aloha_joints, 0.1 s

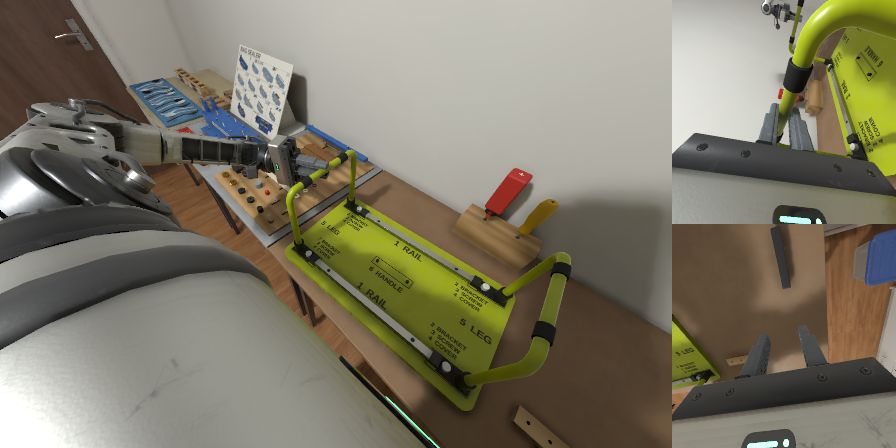R joints 58 71 -53 86 80 -96 17, 437 -458 192, 0 0 -100, -9 -100 0, 40. L joints 21 81 -53 80 7 75 -33, 401 351 219, 36 -93 2, 0 -2 -100, 15. Torso joints 472. Base. Head 41 51. Camera 98 50 540, 48 42 -77, 65 -76 0
[0.366, 1.408, -0.917, 1.398, 0.116, 1.317, -0.583, 0.14, 1.016, 1.237, -0.932, 1.509, 1.394, -1.667, 0.301, 0.36, 0.472, 0.000, 0.000, 0.000, 0.714, 0.883]

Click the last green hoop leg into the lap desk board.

[0.364, 1.409, -0.915, 1.399, 0.122, 1.316, -0.590, 0.00, 1.013, 1.221, -0.934, 1.483, 1.383, -1.658, 0.290, 0.36, 0.472, 0.000, 0.000, 0.000, 0.712, 0.882]
